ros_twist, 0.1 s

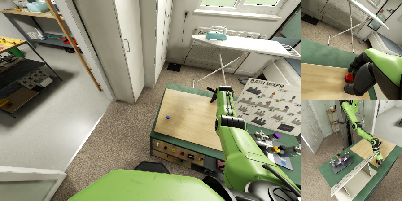R 667 -458 24, 0 0 -100, 77 -64 0, 33, tips 15 23 124, 23 71 126, 6 71 125, -10 40 66. Base. Camera 124 6 674, 60 5 -80, 9 -100 0

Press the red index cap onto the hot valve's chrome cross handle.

twist: {linear: {x: 0.000, y: 0.000, z: 0.000}, angular: {x: 0.00, y: 0.00, z: 0.00}}
gripper: {position: 0.033}
thumb: {thumb_x: 0.000, thumb_y: 0.000, thumb_z: 0.000}
index: {index_x: 0.000, index_y: 0.000, index_z: 0.000}
middle: {middle_x: 0.000, middle_y: 0.000, middle_z: 0.000}
ring: {ring_x: 0.000, ring_y: 0.000, ring_z: 0.000}
cmd_vel: {linear: {x: 0.000, y: 0.000}, angular: {z: 0.00}}
